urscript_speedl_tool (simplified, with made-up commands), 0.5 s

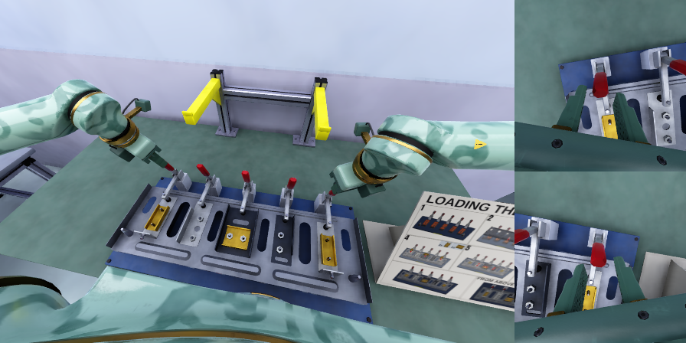R 222 371 239, 7 96 28, 97 -13 21, 36. L -293 373 335, 5 96 27, 84 11 -53, 35. Base. Head 10 52. Camera 590, 0 79 62, 100 0 0

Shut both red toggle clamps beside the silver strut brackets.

right: speedl(in_tool([-0.053, 0.053, -0.138, 0.00, 0.00, 0.00]), a=5)
right: rq_move(172)
left: speedl(in_tool([-0.050, -0.052, -0.140, 0.00, 0.00, 0.00]), a=5)
left: rq_move(173)
set_base([0.000, 0.000, 0.000])
set_head([0.00, 0.00])
